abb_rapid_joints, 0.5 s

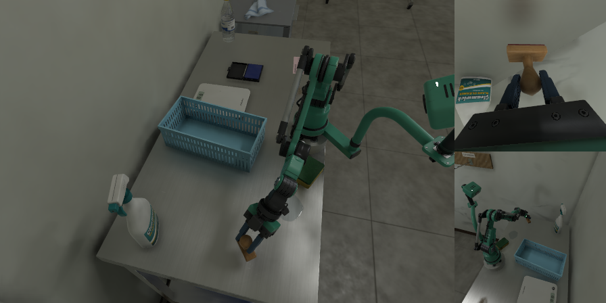R joints -36 34 133 -21 54 32, 405 228 99, 64 11 -76, -17 98 -1, 29. Camera 534 414 763, -28 -54 -80, -86 51 -5
MoveAbsJ [-35.7,33.7,132.8,-20.7,54.1,32.3], vmax, fine, tool0;
g_MoveTo 29.1;

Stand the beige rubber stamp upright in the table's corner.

MoveAbsJ [-44.9,35.3,141.2,-14.1,50.0,21.4], vmax, fine, tool0;
g_MoveTo 1.0;
